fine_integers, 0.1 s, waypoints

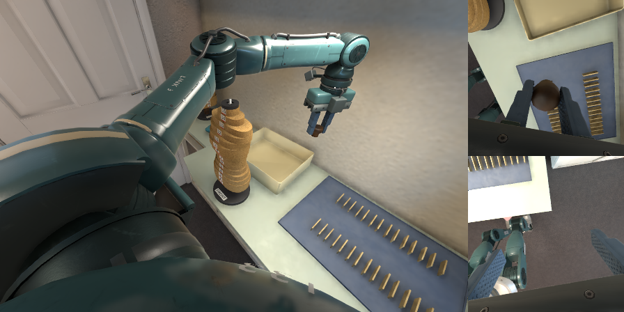R 301 -358 459, 0 0 -100, 0 -100 0, 110. L 577 203 353, -1 1 -100, 84 -54 -1, 32. Base. Head 46 42. Camera 88 60 642, 52 53 -67, 72 -69 0
30072,-35811,45942,31403,-11,-19,11000,57695,20315,35281,-27486,-15033,78,3169,0,0,0,8032,7331

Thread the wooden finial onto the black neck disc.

30066,-35815,45918,31404,-11,-9,11000,57670,20323,35375,-27482,-15029,74,2696,531,6230,505,8028,7321
